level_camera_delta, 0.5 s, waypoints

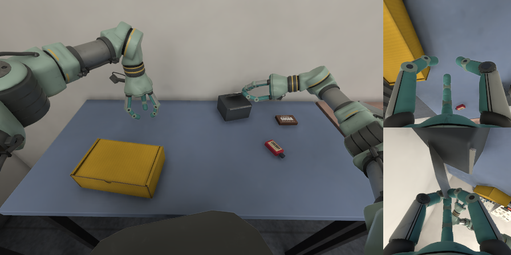R 220 374 615, -87 37 32, -33 3 -94, 0, tips 0 -6 147, 7 5 146, -5 4 145. L -167 386 490, 1 100 1, -18 0 98, 41, tips 0 28 146, 25 -14 147, -25 -14 146. Base. Camera 524, 0 69 73, 100 0 0

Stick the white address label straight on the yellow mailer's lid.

R497475509500500500509t500516491i482488487m516490489 L500500500500500500501t500500500i500500500m500500500 B500500500
